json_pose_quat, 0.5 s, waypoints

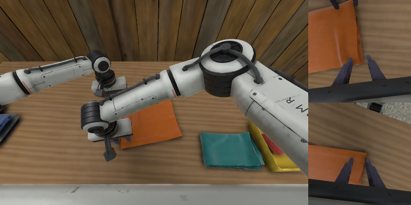R 335 130 814, 14 -5 -99, -17 98 -7, 40. L 499 168 814, -3 -6 -100, -15 99 -5, 45. Base. Head 0 55. Camera 143 0 1351, 58 0 -81, 0 -100 0
{"right": {"position": [0.335, 0.130, 0.814], "rotation": [0.065, -0.086, 0.994, -0.031], "gripper": 0.040}, "left": {"position": [0.499, 0.168, 0.814], "rotation": [0.020, 0.076, -0.996, 0.029], "gripper": 0.045}, "base": [0.000, 0.000, 0.000], "head": [0.001, 0.952]}

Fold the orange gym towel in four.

{"right": {"position": [0.335, 0.136, 0.812], "rotation": [0.067, -0.085, 0.994, -0.028]}, "left": {"position": [0.498, 0.166, 0.812], "rotation": [0.020, 0.084, -0.996, 0.029]}}
